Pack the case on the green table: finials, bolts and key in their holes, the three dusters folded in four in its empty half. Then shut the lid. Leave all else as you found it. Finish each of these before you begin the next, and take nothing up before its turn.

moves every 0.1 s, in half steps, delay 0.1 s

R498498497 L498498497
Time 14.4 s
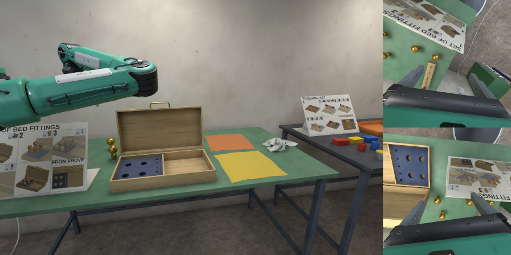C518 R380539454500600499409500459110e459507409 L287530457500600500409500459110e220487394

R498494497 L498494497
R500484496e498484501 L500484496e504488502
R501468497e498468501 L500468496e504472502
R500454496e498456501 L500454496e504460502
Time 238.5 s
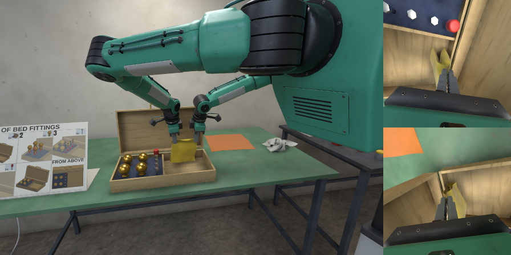C518 R503593480485594529513531406004e598506473 L479594476504594533480469593003e444493385

R514518463 L507514462504500502500e492502484
R514516465504502500500 L507516462504498502500
R513518468 L507516462504498502500
R514522465504500500500e490508492 L507520462504500502500
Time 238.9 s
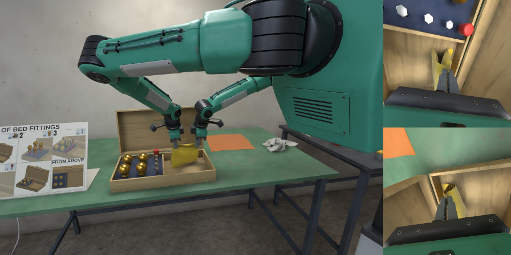C518 R504597472484594532512534407004e597508472 L480597469504593535481466592003e442494380

R515522467504500500500 L505520464504500502500
R513522468504502500500 L506522465503498501500
R514526470504502500500 L506524465504498500500
R514528470504500500500 L505524466506500501500
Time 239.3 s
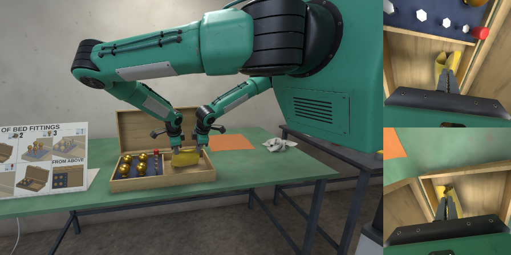C518 R505602465484593534512536408004e595510471 L481602462504592538480463591003e441498375

R514528470506500498500 L507526467504500502500
R514528470506502498500 L506524468504498502500
R512528471506502501500 L506526468504498502500
R513528473506500501500 L506528468504500502500
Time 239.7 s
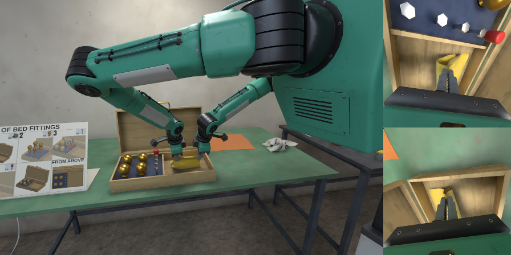C518 R506607459484591538511540409004e594514468 L482608455503591541480460590003e439502370

R513528473504500500500 L505528471504498502500
R513528473504502500500 L505526471506498501500
R513528475504502500500 L505524471
R512526478504500500500e502540485 L505522473504500502500
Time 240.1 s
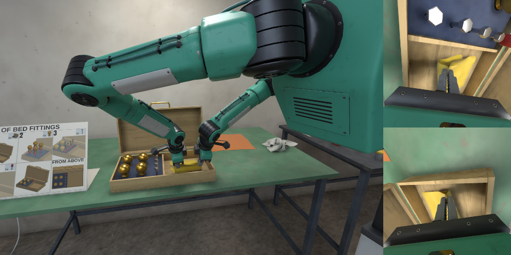C518 R507613453483590540511542410004e592518465 L483614450503590544480458588003e439507366

R511520484e507538489 L503518482
R511514488 L503512486
R508508495502502499500 L502506492501498502500
hold
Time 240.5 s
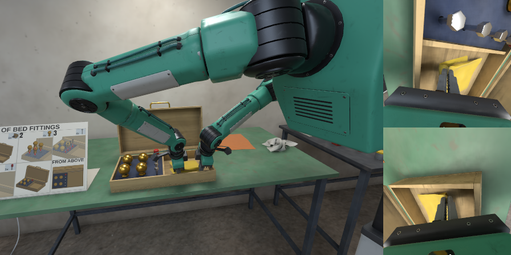C518 R508616450483590541511543410004e592523464 L484617447502589545481456588003e439510364

hold
R508500502502500499500
hold
hold
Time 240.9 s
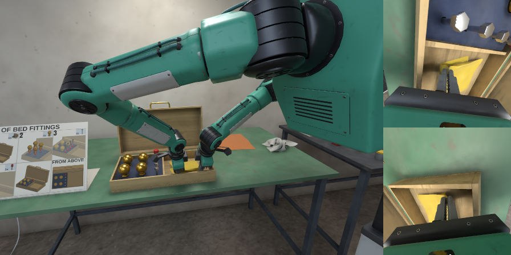C518 R508616450483589541511544411004e592524463 L484617447502589545480456588003e439510364

R510498496496500498500 L501496494496500500500
R511498491491500496500 L502494489489500498500
R512496485483500496500 L503494482482502497500
R512496481478498495500 L502494477477502498500
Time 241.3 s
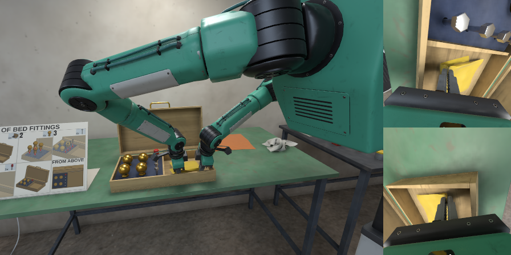C518 R508616448484592535512537408004e594524464 L484616445504592539481463591003e439507366

R512498481480498494500 L503492479479502497500
R512498485483498496500 L504492483485500498500
L502496489490500499500
hold
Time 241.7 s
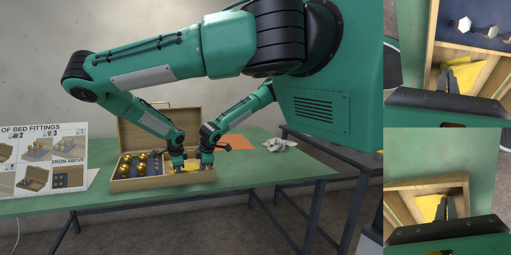C518 R509615445485596524514526405004e596524466 L485616441506596528481473595003e439503368

hold
hold
R508490505 L499488503501498502500
R507480507503502498500 L499476506504498502500
R507468512506502498500 L498464508507498503500
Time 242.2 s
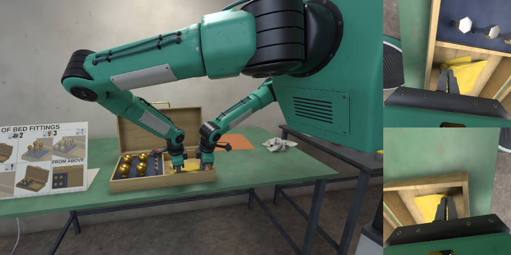C518 R509614445485596524514527405004e596523466 L484615442506596528481473594003e439503368

R506458513509502499500e496470509 L498454511508498505500
R506448520512502500500e496462512 L496446517509498504500
R505444523512502500500e496462512 L495442522511498502500
R504444528514502500500e498464511 L495442527514498503500
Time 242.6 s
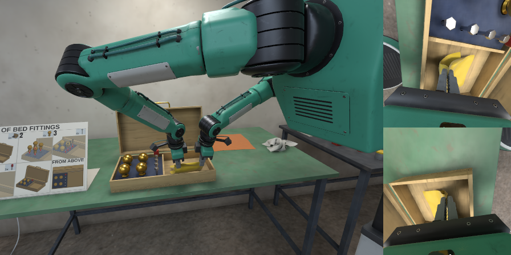C518 R508605448485594531513533406004e595516468 L484606445504594534480467592003e437499365

R502446534515502502500e500462512 L494442532515498505500
R501448542517502501500 L495446536517498504500
R500452545517502501500 L492450540517498504500
R499454548520504502500 L491452546518498505500
